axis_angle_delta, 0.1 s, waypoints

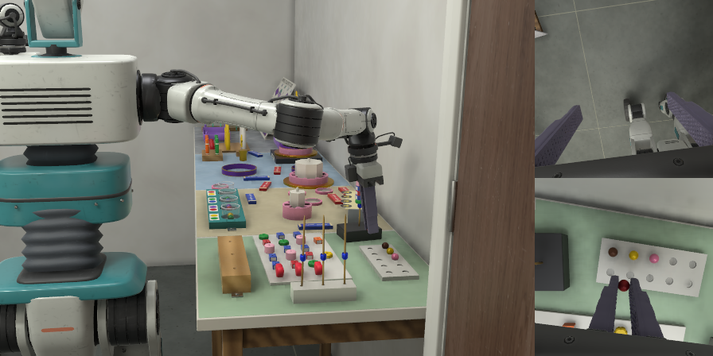R 78 -697 77, 0 -15 -99, -100 0 0, 17. L 406 172 312, 0 0 -100, 0 -100 0, 128. Base. Camera -1308 -262 556, 96 -13 -24, -13 -99 0

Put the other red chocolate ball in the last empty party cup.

right position: 4.0 2.2 2.0; rotation: 0.64 -0.45 -0.62 0.9; gripper: 1.4
left position: 0.0 0.0 0.0
base: 0.0 0.0 0.0
